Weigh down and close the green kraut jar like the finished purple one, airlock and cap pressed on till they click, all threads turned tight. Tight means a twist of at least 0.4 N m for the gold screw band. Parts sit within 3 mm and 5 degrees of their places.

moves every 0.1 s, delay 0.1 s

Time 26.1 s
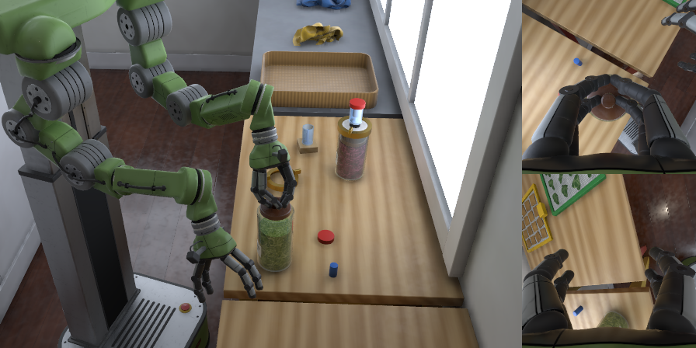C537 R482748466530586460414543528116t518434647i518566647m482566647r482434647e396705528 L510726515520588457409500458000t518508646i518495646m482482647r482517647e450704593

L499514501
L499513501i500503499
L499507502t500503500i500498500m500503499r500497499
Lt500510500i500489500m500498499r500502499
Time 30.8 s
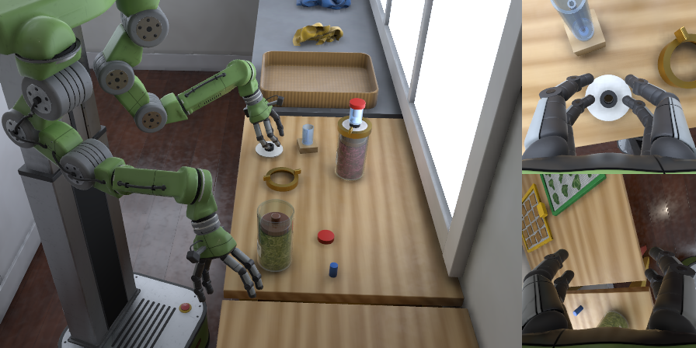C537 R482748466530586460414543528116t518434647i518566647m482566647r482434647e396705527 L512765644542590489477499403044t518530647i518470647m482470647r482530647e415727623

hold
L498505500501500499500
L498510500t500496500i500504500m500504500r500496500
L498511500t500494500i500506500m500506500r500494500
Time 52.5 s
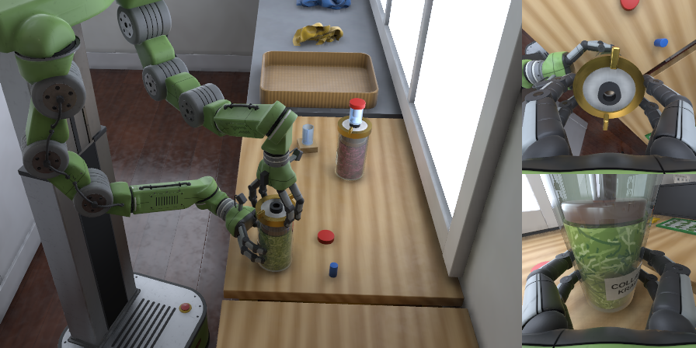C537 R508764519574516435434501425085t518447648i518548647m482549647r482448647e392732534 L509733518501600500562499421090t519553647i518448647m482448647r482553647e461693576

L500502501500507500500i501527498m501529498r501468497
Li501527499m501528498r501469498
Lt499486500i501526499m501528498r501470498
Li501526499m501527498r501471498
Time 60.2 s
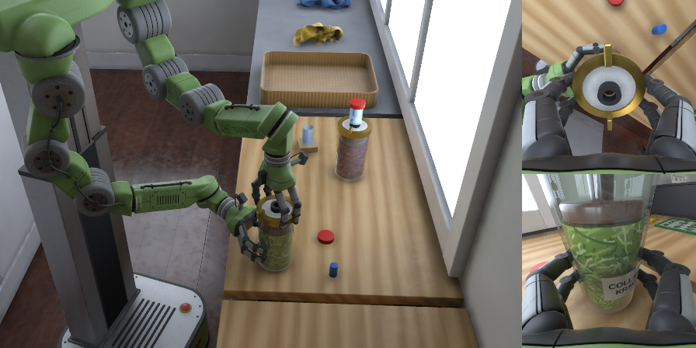C537 R508763519573516434433501426085t518446647i518547647m482547647r482447647e393732534 L509733518500600500551500414093t519554647i518446647m482449647r482551647e462693575

Rt500513500i500481499m500480499r500529498 Lt499492500i501517500m501514500r501485500
R498500500500497500500 Lt499493500i501516500m501513500r501487500
Ri500482499m500481499 Lt499494500i501515500m501511500r501488500
Lt499495501i501514501r501489501
Rt500507500i500491500m500490500r500515500 Lt499497501i500507501m500505501r500494501
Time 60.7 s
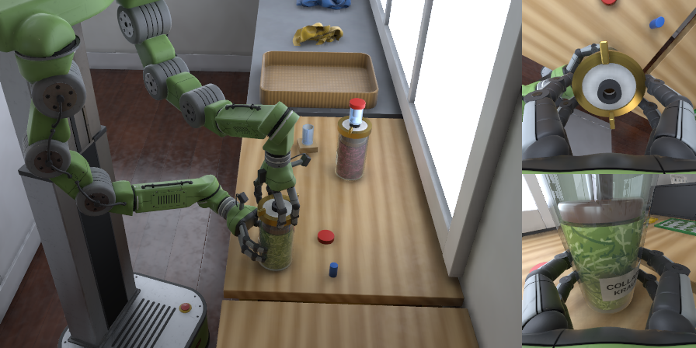C537 R508763519573516433433500426085t518445647i518546647m482547647r482447647e393732535 L509733518499600500547500412093t519555647i518445647m482449647r482551647e462693575

Rt500499500i500499500m500499500r500500501 Lt500499500i500500501m500501500r500499500
Ri500501500m500501500r500499500 Lt500501500i500498500m500500501r500500499
Rt500499500i500502500m500502500r500499500 Lt500502500i500498500m500499500r500501500
Rt500499500i500502500m500502500r500499500 Lt500503500i500498500r500502500
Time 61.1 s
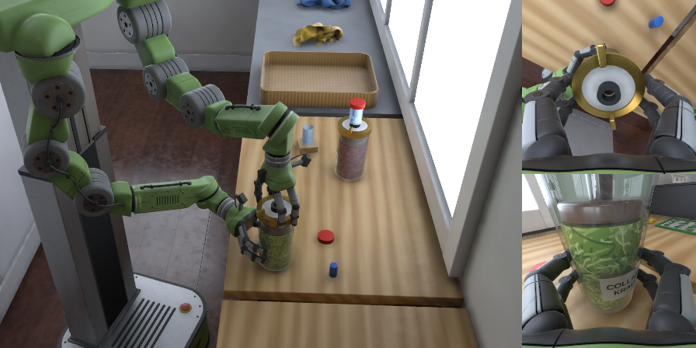C537 R508764519574516435434501425088t518443647i518548647m482548647r482444647e392732534 L509734518500600500545500411096t519555647i518443647m482446647r482553646e462693575

Rt500498500i500503500m500503500r500498500 L500499501t500503500i500497500m500500499r500502501
Rt500494500i500511500m500511500r500491500 Lt500505499i500495500m500495500r500507500
Rt500495500i500512500m500511500r500492500 Li500497500m500494500
Rt500498500r500496500 Lt499502499i500499499m500494500
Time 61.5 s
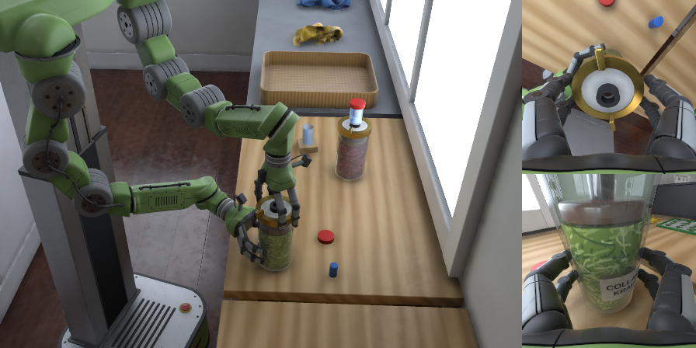C537 R508764519575516435434500425099t518439647i518555647m482555647r482438647e392732534 L510734519500600500545500411104t519560647i518440647m482442647r482557647e462693575

Rr500501499 Lm500498500
Rr500503500
Lm500501500
R495498505r500501500e501501500 L499494501e501491499
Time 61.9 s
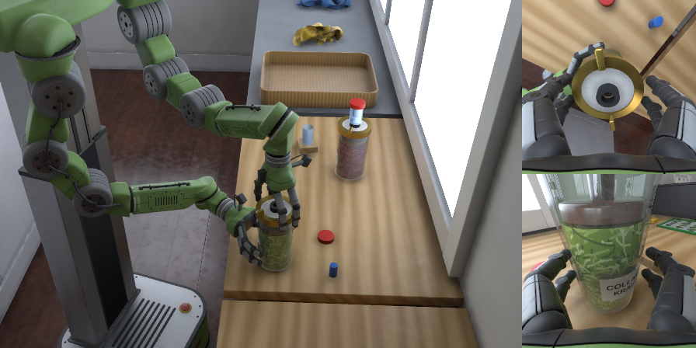C537 R508764519575516435434501424106t518439647i518561647m482560647r482438647e392732534 L509734519500600500545500411105t518561646i518440646m482439647r482560647e462693575

R488497512 L499484501
R480495518 L499476501
R475494521 L499473501
R472493521499500500500t500505500i500495500m500495500r500504500 L499473504501495501500t500494500i500507500m500505500r500495500
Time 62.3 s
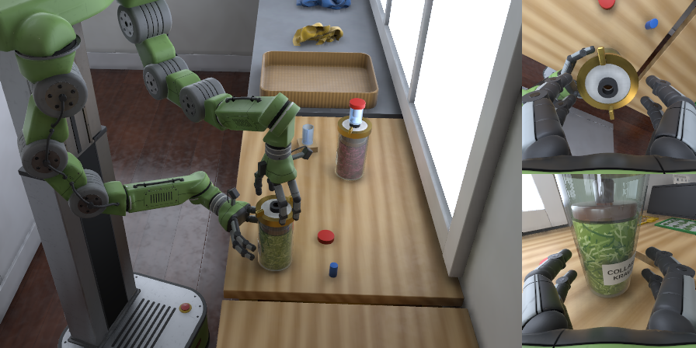C537 R500762526575516436435500424106t518439647i518561647m482560647r482439647e387731532 L510725518500600500545500411105t518561646i518440646m482439647r482560647e462686575

R470492518t500511500i500490500m500490500r500510500 L501477510501486502500t500488500i500513500m500511500r500489500
R466490508499499502500t500511500i500489500m500489500r500511500 L504483518501475502500t500489500i500513500m500512500r500488500
R461487493498498504500t500508500i500489500m500489500r500511500 L506489527501463502500t500492500i500513500m500512500r500488500
R464485477499498505500t500505500i500489500m500489500r500511500 L507494534502455502500t500496500i500513500m500512500r500488500
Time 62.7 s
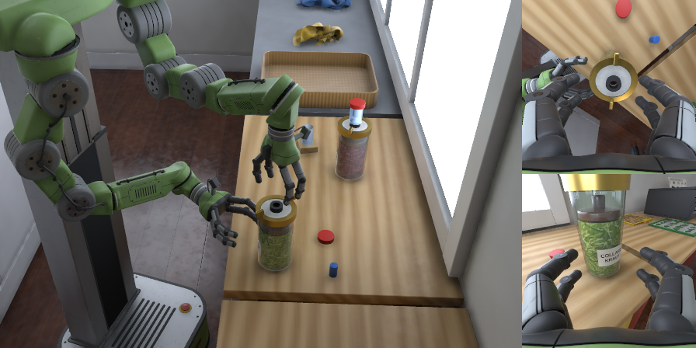C537 R485758528575518437436497423083t518450647i518550647m482549647r482450647e377729525 L511717526497600501574502433079t518549646i518453646m482451647r482548647e463678580

R475485463502499507500t500504500i500489500m500489500r500511500 L507499538502452502500t500496500i500513500m500512500r500488500
R488487454504502509500t500505500i500495500m500495500r500504500e479493495 L508503540502451501500t500494500i500512500m500512500r500488500e498499524
R499490451506503510500t500507500i500495500m500495500r500505500e487498505 L509506542503451500500t500492500i500505500m500512500r500488500e498506523
R506491451508504510500t500508500e491499512 L510507542503451500500t500491500i500505500m500505500r500495500e498509521
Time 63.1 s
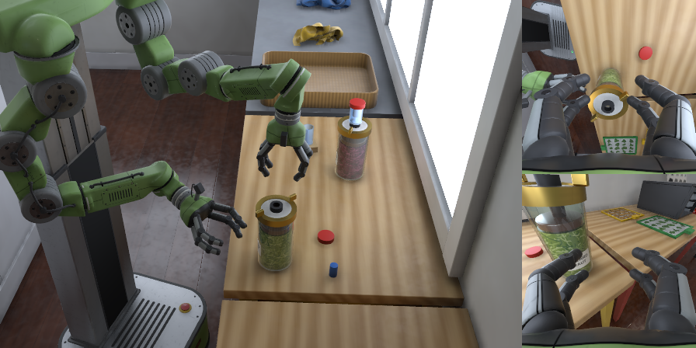C537 R479753510571532438436494423068t518456647i518541647m482540647r482459647e363725523 L515718542496600500600504501059t518542646i518467646m482466647r482534647e461677591

R510491451508505510500t500505499i500486498m500486498r500514498e498500515 L510507542503450500500t500488500i500504500m500505500r500495500e498510521
R513492450508505510500t500501500i500499500m500499500r500502500e508502515 L510507542503450500500t500497500i500505500m500505499r500494499e498509520
R515493450509505509500t500501500r500499500e515502513 L509508542503451500500t500487498i500521495m500523494r500477494e498509520
R516493450509506509500t500501500 L509508541503450499500t500497500i500501500m500501500r500499500
